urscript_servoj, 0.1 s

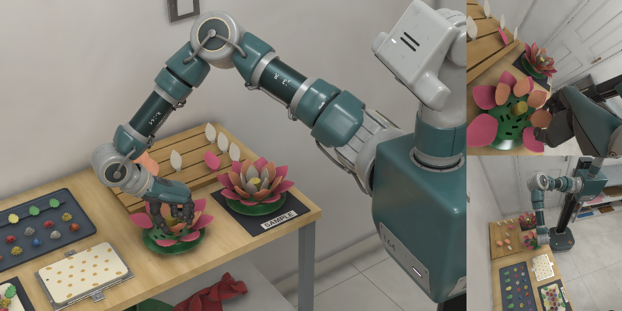R joints -47 126 5 90 -49 88 -1, 353 -434 70, -6 12 -99, -100 0 6, 23, tips 15 20 124, 15 73 126, 7 45 64, -10 42 57, -22 41 52. Torso joints 663. Base. Camera 659 681 1035, -30 -76 -57, -91 40 -5
servoj([-0.8124, 2.2030, 0.0923, 1.5682, -0.8551, 1.5326, -0.0214])
rq_move(193)
set_thumb([0.015, 0.020, 0.124])
set_index([0.015, 0.073, 0.126])
set_middle([0.007, 0.045, 0.064])
set_ring([-0.010, 0.042, 0.057])
set_little([-0.022, 0.041, 0.052])
set_torso([0.663])
set_base([0.000, 0.000, 0.0000])

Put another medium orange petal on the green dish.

servoj([-0.8321, 2.2032, 0.0978, 1.5641, -0.8560, 1.5215, -0.0222])
rq_move(233)
set_thumb([0.016, 0.028, 0.123])
set_index([0.016, 0.066, 0.125])
set_ring([-0.010, 0.041, 0.058])
set_base([0.000, 0.000, -0.0003])
